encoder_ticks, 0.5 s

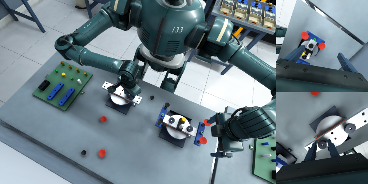R joints 79 24 -82 118 -97 98 113, 341 -37 101, -1 0 -100, -35 -94 0, 37. L joints 93 70 -76 108 -83 107 -31, 407 346 216, -1 1 -100, 94 33 -1, 110. Torso joints 400. Base. Camera 629 108 757, -44 -15 -89, -43 90 6
2944,2319,1114,3386,943,3158,3337,37,3109,2840,1189,3279,1102,3265,1699,110,400,0,0,2048

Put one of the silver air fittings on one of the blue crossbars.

2969,2419,1162,3437,999,3185,3278,26,3109,2840,1189,3279,1102,3265,1699,110,400,0,0,2048
